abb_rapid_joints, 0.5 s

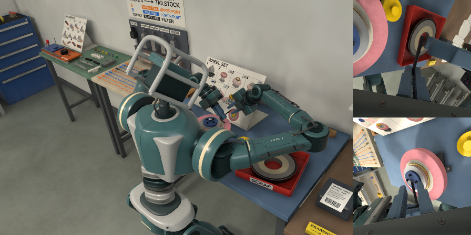R joints 94 42 -88 111 114 -52 -116, 417 -2 218, 0 71 -70, -1 -70 -71, 20. L joints 87 46 -80 124 104 -54 82, 359 7 205, -1 -70 -71, 12 -71 70, 4. Torso joints 368. Base. Camera -505 -693 1007, 53 63 -57, 70 -70 -13
T_ROB_R: MoveAbsJ [94.5,42.3,-87.7,111.4,113.6,-51.7,-116.2], vmax, fine, tool0;
T_ROB_R: g_MoveTo 19.8;
T_ROB_L: MoveAbsJ [86.8,46.3,-80.2,124.1,103.5,-54.0,81.6], vmax, fine, tool0;
T_ROB_L: g_MoveTo 4.4;
Set_torso [368.4];
Set_base [0.0,0.0,0.0];

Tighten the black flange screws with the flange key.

T_ROB_R: MoveAbsJ [98.3,49.8,-85.5,114.4,115.8,-57.4,-111.3], vmax, fine, tool0;
T_ROB_L: MoveAbsJ [86.8,46.3,-80.2,124.1,103.5,-54.0,81.5], vmax, fine, tool0;
T_ROB_L: g_MoveTo 0.1;
